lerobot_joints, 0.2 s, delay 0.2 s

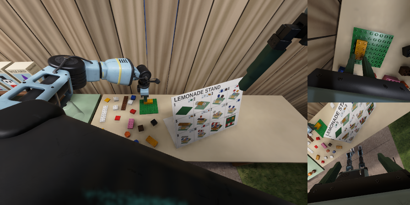R joints 128 33 -63 112 -58 116 -89, 337 -142 1253, 0 0 -100, 0 -100 0, 110. L joints 101 33 -106 75 -92 68 -23, 561 238 832, 0 0 -100, -92 -39 0, 22. Torso joints 465. Base. Head 20 52. Camera 146 26 1376, 58 21 -79, 34 -94 0
{"right_j1.pos": 128.2, "right_j2.pos": 33.3, "right_j3.pos": -63.5, "right_j4.pos": 112.4, "right_j5.pos": -58.0, "right_j6.pos": 115.7, "right_j7.pos": -89.4, "right_grip.pos": 100, "left_j1.pos": 100.9, "left_j2.pos": 33.4, "left_j3.pos": -106.4, "left_j4.pos": 75.4, "left_j5.pos": -91.6, "left_j6.pos": 68.1, "left_j7.pos": -23.5, "left_grip.pos": 20, "t1.pos": 465.2, "forward.pos": 0.0, "left.pos": 0.0, "turn_left.pos": 0.0, "pan.pos": 20.1, "tilt.pos": 51.9}

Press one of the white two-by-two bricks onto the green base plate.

{"right_j1.pos": 128.1, "right_j2.pos": 33.3, "right_j3.pos": -63.5, "right_j4.pos": 112.5, "right_j5.pos": -58.0, "right_j6.pos": 115.7, "right_j7.pos": -89.4, "right_grip.pos": 100, "left_j1.pos": 101.2, "left_j2.pos": 44.4, "left_j3.pos": -106.9, "left_j4.pos": 82.5, "left_j5.pos": -92.8, "left_j6.pos": 67.3, "left_j7.pos": -35.6, "left_grip.pos": 36, "t1.pos": 465.3, "forward.pos": 0.0, "left.pos": 0.1, "turn_left.pos": 0.0, "pan.pos": 20.1, "tilt.pos": 51.9}
